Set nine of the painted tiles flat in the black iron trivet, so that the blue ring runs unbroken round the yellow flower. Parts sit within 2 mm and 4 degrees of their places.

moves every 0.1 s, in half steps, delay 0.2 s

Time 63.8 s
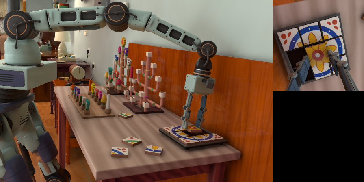C512 R557578498490599494410489458051e481484514

R501518502
R502516501
R500514500
R500512500
hold
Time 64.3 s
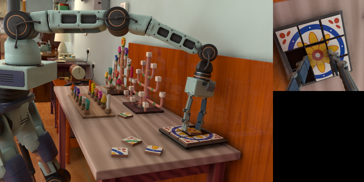C512 R558581498489599495410488458051e481489513

hold
hold
R500500500500500500510
R500500500500500500509
hold
hold
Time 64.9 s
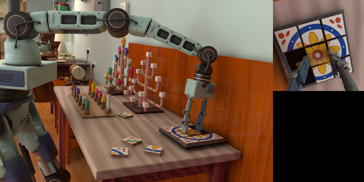C512 R558583498489599495410488458051e481490513

hold
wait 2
R499486498500500500510
R495472494
R482468482501504498500
R466474467499512498500
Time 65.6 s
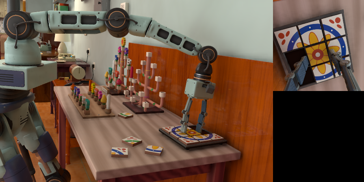C512 R558582498489599495410488458062e481489513

R446480449495526494500
R431486436492536491500
R424492430492542491500
R423498428492544493500
R422502425489544495500
